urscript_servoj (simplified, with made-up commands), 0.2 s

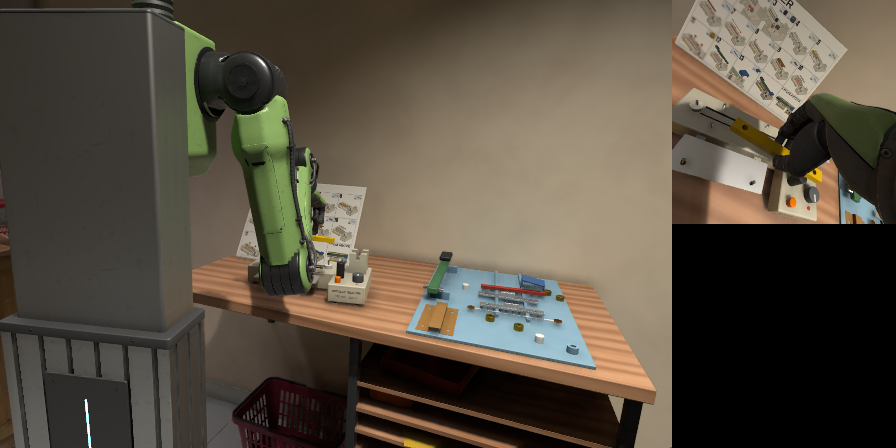R joints -2 10 141 -103 15, 404 -202 988, 2 -2 -100, 98 -20 2, 12, tips 15 33 124, 23 60 125, 6 60 125, -10 43 56. Torso joints 779. Base. Camera -654 -418 1235, 97 13 -20, 14 -99 4
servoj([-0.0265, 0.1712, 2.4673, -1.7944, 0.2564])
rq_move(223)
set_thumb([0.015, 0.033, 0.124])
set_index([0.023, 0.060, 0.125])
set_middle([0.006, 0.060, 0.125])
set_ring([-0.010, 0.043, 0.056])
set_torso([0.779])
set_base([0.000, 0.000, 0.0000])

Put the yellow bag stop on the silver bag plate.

servoj([-0.0235, 0.1714, 2.4607, -1.7924, 0.2561])
rq_move(255)
set_thumb([0.014, 0.040, 0.122])
set_index([0.023, 0.057, 0.124])
set_middle([0.006, 0.056, 0.124])
set_base([-0.030, -0.001, 0.0810])
